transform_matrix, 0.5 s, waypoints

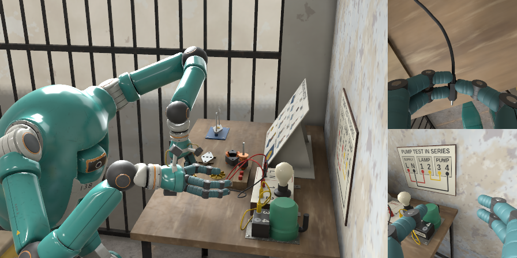R 645 -173 259, 82 55 -15, 56 -83 3, 74, tips 0 -46 145, 12 45 147, -12 45 146. L 417 107 77, 3 3 -100, -26 -96 -4, 4, tips 0 12 130, 12 -8 131, -12 -10 131. Base. Camera 977 -1098 778, -37 85 -37, 92 39 -1
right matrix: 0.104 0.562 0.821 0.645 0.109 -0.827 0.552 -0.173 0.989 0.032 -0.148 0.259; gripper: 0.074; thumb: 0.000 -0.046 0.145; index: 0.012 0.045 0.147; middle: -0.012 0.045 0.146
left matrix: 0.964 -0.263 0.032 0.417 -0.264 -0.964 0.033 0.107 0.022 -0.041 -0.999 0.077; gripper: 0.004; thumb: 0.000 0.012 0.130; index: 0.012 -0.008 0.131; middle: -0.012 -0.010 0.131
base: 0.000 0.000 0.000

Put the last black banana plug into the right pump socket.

right matrix: 0.104 0.561 0.821 0.645 0.110 -0.827 0.552 -0.173 0.988 0.033 -0.148 0.259; thumb: 0.000 -0.046 0.146; index: 0.012 0.044 0.146; middle: -0.012 0.045 0.147
left matrix: 0.964 -0.263 0.033 0.416 -0.264 -0.964 0.032 0.107 0.023 -0.040 -0.999 0.077; gripper: 0.000; thumb: 0.000 -0.003 0.119; index: 0.012 0.004 0.124; middle: -0.012 0.004 0.123
base: 0.001 -0.004 -0.015
